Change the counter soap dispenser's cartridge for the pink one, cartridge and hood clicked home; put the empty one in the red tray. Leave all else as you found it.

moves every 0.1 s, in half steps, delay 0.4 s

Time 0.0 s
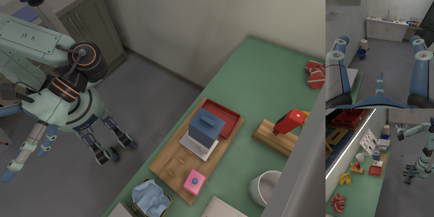C560 R410574268440515422431539561142t500418647i571541647m429541647e366547340

hold
B503502500
B510508500
B520516500
B529524500
B535529501
B538531501
B539531501
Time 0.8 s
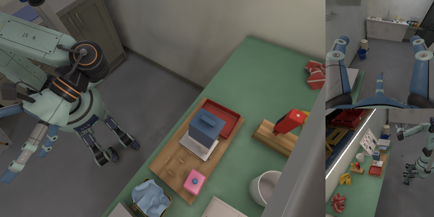C560 R412574267440515422431539561142t500418647i571541647m429541647e368547340

B536530500
B531525500
B523519500
B514511500
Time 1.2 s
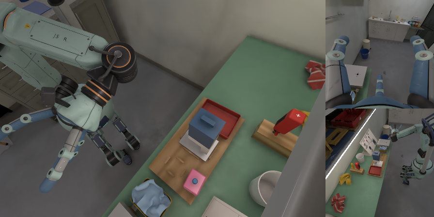C560 R433574264440515421430539561142t500418647i571541647m429541647e386547336

hold
hold
hold
hold
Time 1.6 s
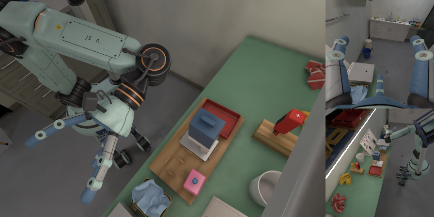C560 R449574260440515422430538561142t500418647i571541647m429541647e404547333

hold
hold
hold
R518506512502498498500t500508500i493496500m507496500
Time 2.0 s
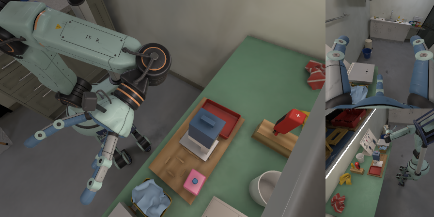C560 R448574260440515421431539561142t500418647i571541647m429541647e405547332

R540514525503496496500t500512500i490494500m510494500
R562520538511492490500t500511500i490495500m510495500
R577522548520486481500t500508499i491495499m509495499
R579520552525482475500t500506500i491495500m509495500
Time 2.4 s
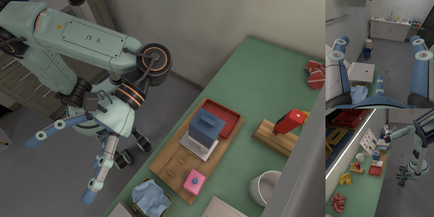C560 R449574260440515421430539561142t500418647i571541647m429541647e405547332

R580520554528480470500t500505500i492495500m508495500
R582520554530478470500t500506500i496497500m504498500
R582520554530476470500t500501500i499499500m501499500
R580520554530476470500t500506501i487493500m513492500
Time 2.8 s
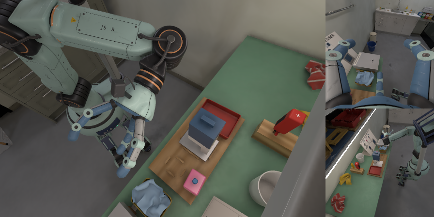C560 R463579269449529419430539559117t500433647i557533647m443533647e411548333

R579520552532478470500t500501500i499500500m501499500
R577522548532478470500t500505500i494497500m506497500
R575522547532478468500t500501499i505503499m494503499
R570522543532478468500
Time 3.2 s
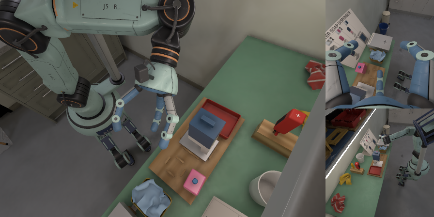C560 R481584281471555422429542556105t500437647i552530647m448530647e413549335

R566522538532478470500
R561524532532476470500
R556526527532478468500
R549528520532478470500
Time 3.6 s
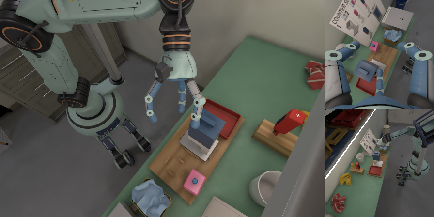C560 R498589292497576435430545555096t500442647i548528647m452527647e415549336

R542530513529480472500
R533530504519486479500
R522526497511492489500
R512518496
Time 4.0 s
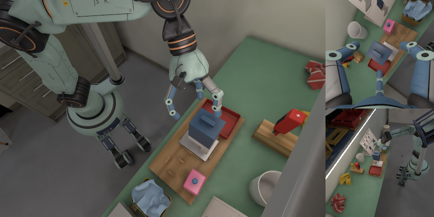C560 R512595300523586455431547555101t500441646i550529646m449529646e412548335

R504506499502500498500
R500500500502500498500
hold
hold
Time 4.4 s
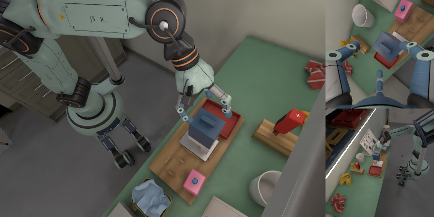C560 R519601301537588469431548554101t500441646i550529646m449529646e410548333

hold
R501518496
R503538490
R506558483502500500500
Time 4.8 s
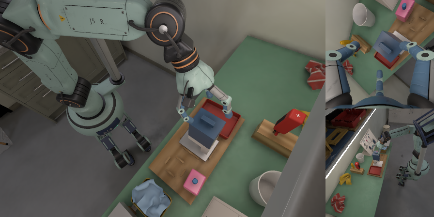C560 R519601301538587470432549555101t500441646i550529646m449529646e410548333

R510568481
R514562482502500500500
R516546486
R513534488
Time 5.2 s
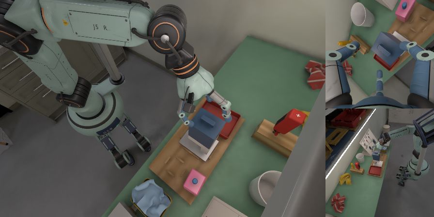C560 R519605300538587470432549555101t500441646i550529646m449529646e410548333

R509524491
R507518495
R507516495
hold
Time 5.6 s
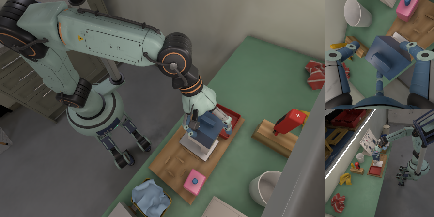C560 R522618297538588471432548555101t500441646i550529646m449529646e415550331

R502502500
Rt500507500i495497500m506497500
hold
Ri495497500
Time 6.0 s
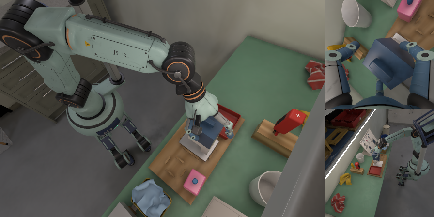C560 R524622295538588471432548555101t500441646i550529646m449529646e417551331

Ri495497500m505497500
Ri495497500m505497500
Ri499499500m505498500
Rt500505500m505498500
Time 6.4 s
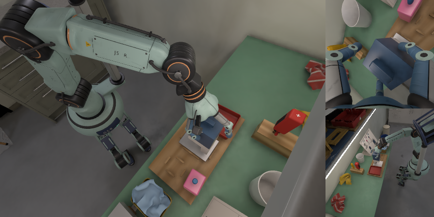C560 R524622295538588471432548555091t500447646i547527646m453527646e418551331

Rm505498500
Rt500505500m500500501
Rt500505500
Rt500505500
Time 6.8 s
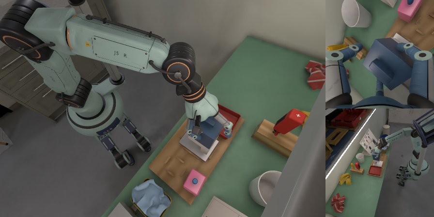C560 R524622295538588471432548555085t500448646i544526646m458524646e418551331

Rt500505501
Rt500505500
Rt500505500
Rt500505500
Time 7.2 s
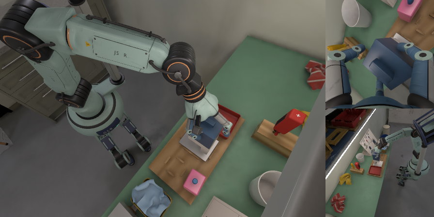C560 R524622295538588471432548555081t500455646i545526646m458524647e418551331

Rt500505500
Rt500505500
Rt500505500
Rt500505500
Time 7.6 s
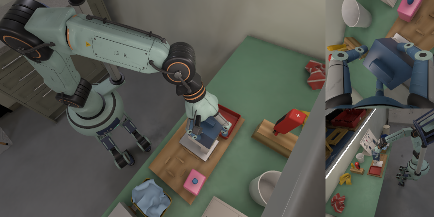C560 R524622295538588471432548555077t500461647i545526646m458524647e418551331

Rt500505499i492496500m507496499
Rt500517494i475486496m524486494
Rt500528487i461478487m537478485
Rt500531484i457476482m541477481
Rt500529486i458477483
Rt500527487m540478482
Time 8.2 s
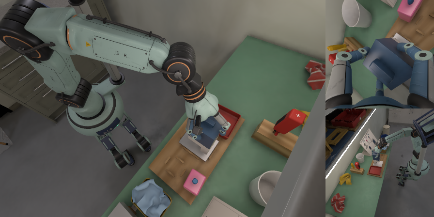C560 R525622295538588471432548555071t500468647i544525646m459524647e418551331

hold
hold
hold
R500494500
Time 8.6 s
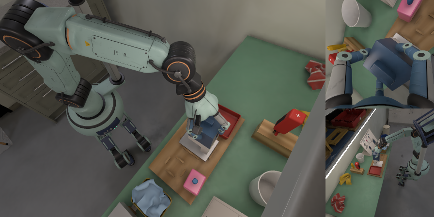C560 R524622295538588471432548555065t500472645i542523646m461522646e418551331

R500486500i458478483m541479482
R502480498
R502478498
Rt500525488i457477482
hold
R498498502
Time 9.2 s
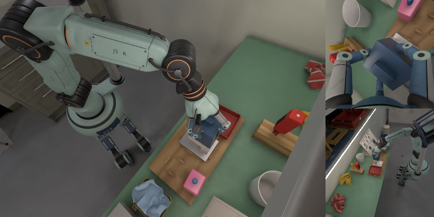C560 R524620295538588471432547556064t500473645i542524646m461522646e417551331

hold
hold
Rt500524489m542480482
R500496500
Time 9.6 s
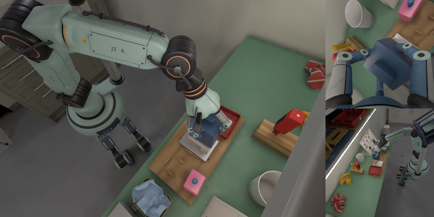C560 R525618295538588471432548555064t500473644i542524646m461522646e417551331

R500478500
R500456500
R500442500
R500436498
R502434498
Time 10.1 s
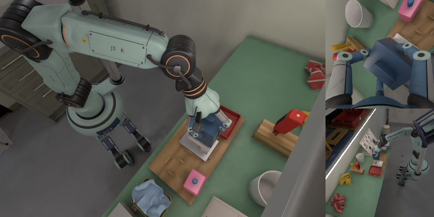C560 R524618295538588471432548555064t500473644i542524646m461523646e417551331

R502432500i456479482
R503436506
R510442517500498502500
R526458547500494502500
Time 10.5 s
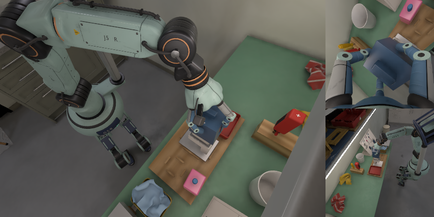C560 R524606295538588471432548555064t500473644i542524646m461523646e416550331

R542480575500490502500m543481481
R555504594500488502500
R558522599501488504500
R555534598502490502500
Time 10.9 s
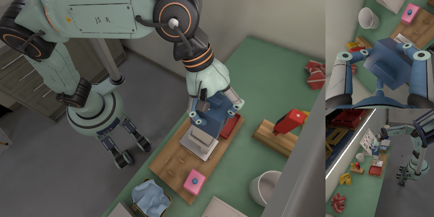C560 R525594296538588471432548555064t500473644i542524646m461523646e418551332

R555544598502492502500
R553552594502492502500
R550562590502492502500t500523490i455479481
R547570585502492500500
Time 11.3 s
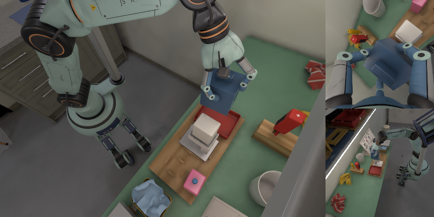C560 R536592315538589474426546549064t500473644i542524646m461523646e428555336

R543576579500492500500
R540584573500490502500
R537590568502490502500
R532600556502492502500
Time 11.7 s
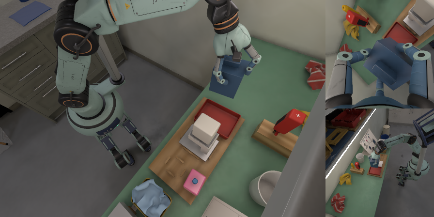C560 R547604336538590478423544546064t500473644i542524646m461523646e438561343

R524604547502494500500t500522491
R519606536502494500500
R513602522
R506584511i454480480
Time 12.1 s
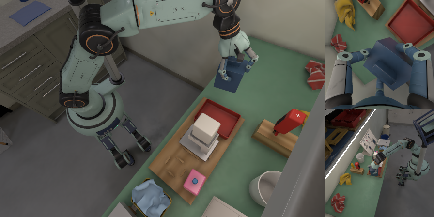C560 R555619350538590480420543541064t500473644i542524646m461523646e447568349

R501562506
R500542502
R500532500t500521491i455480481
R498522500
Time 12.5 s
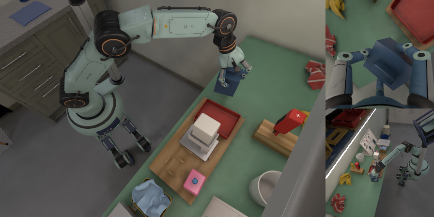C560 R561645360538591482418542538064t500473645i542524646m461523646e453575352

R498516500
R500512500
R500510500
R500508500
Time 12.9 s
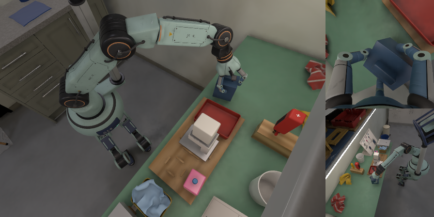C560 R561655361539591482418543538064t500473645i542525646m461523646e456577353

Ri454480480m544482481
hold
hold
R500504500
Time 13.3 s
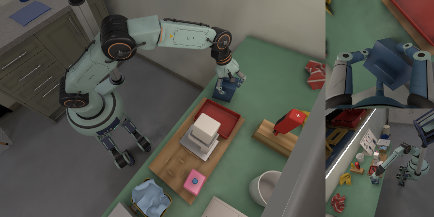C560 R561658361539590483418543538064t500473645i542525646m461523646e456578353

R500502500t500516494i465483488m535486488
Rt500505498i487494498m513495498
Rt500499500i501500500m499500500
Rt500497500i502502500m498501500
Rt500496500i504502500m496502500
Rt500473501i514508500m486509500
Ri514508500m485510500
R500498500t500481500i506504500m493505500
Rt500494500i497499500m502499500
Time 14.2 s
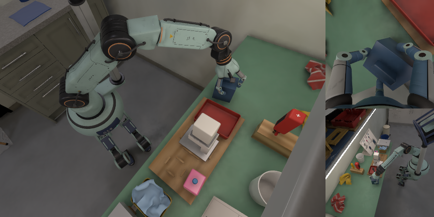C560 R561658361539591483418542538069t500470645i544525646m459523646e456578352

Ri492496500m506496500
hold
hold
hold
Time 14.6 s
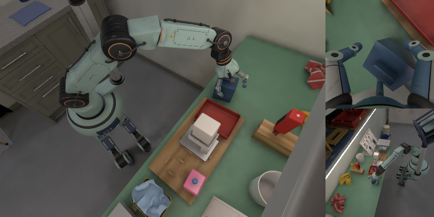C560 R561658361539591483418542538106t500445646i557532646m446532646e456578353

hold
hold
hold
R492480503
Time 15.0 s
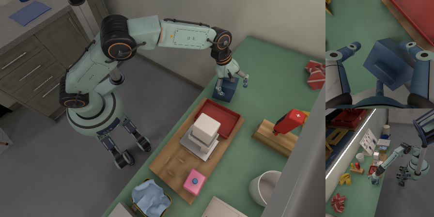C560 R561658361539591483418542538097t500444647i549529646m451528646e456578353

R483458508
R473442508502506498500
R466436502506518497500
R461436493515538494500
R457440483521554489500
R459448477522562487500
